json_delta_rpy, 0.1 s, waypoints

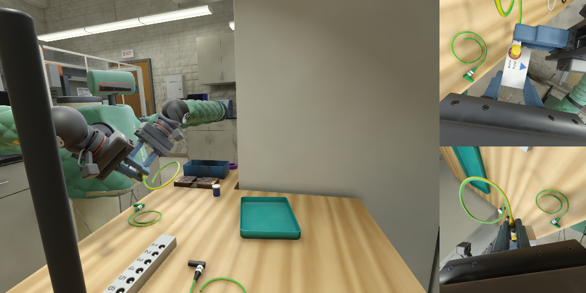R 502 -562 161, 46 57 -68, -69 -25 -67, 13. L 451 -507 169, -47 -55 -69, -49 -49 72, 39. Camera 804 -1078 340, -16 97 -20, 99 16 -4

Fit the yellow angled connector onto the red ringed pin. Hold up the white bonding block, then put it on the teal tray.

{"right": {"position": {"x": -0.8, "y": 0.7, "z": 0.9}, "rotation": {"roll": -0.2, "pitch": -0.6, "yaw": 0.5}, "grip": 0.00}, "left": {"position": {"x": -1.6, "y": -0.7, "z": 0.2}, "rotation": {"roll": 0.4, "pitch": 0.8, "yaw": -0.8}, "grip": 0.01}}
